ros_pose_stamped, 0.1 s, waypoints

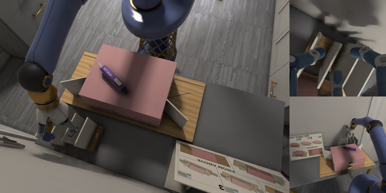R 769 -11 187, 36 2 -93, 7 -100 1, 50, tips 0 -33 147, 28 17 147, -28 16 147. Base. Camera 756 323 807, -32 -18 -93, -40 92 -4
pose: {position: {x: 0.7692, y: -0.0112, z: 0.1873}, orientation: {x: -0.983, y: -0.036, z: -0.182, w: 0.003}}
gripper: {position: 0.0498}
thumb: {thumb_x: 0.0000, thumb_y: -0.0331, thumb_z: 0.1465}
index: {index_x: 0.0284, index_y: 0.0167, index_z: 0.1466}
middle: {middle_x: -0.0283, middle_y: 0.0164, middle_z: 0.1468}
base: {forward: 0.0000, left: 0.0000, turn_left: 0.000}

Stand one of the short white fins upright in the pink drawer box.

pose: {position: {x: 0.7686, y: -0.0120, z: 0.1764}, orientation: {x: -0.983, y: -0.037, z: -0.181, w: 0.004}}
gripper: {position: 0.0401}
thumb: {thumb_x: 0.0000, thumb_y: -0.0281, thumb_z: 0.1465}
index: {index_x: 0.0244, index_y: 0.0137, index_z: 0.1466}
middle: {middle_x: -0.0233, middle_y: 0.0134, middle_z: 0.1468}
base: {forward: 0.0003, left: -0.0005, turn_left: 0.000}
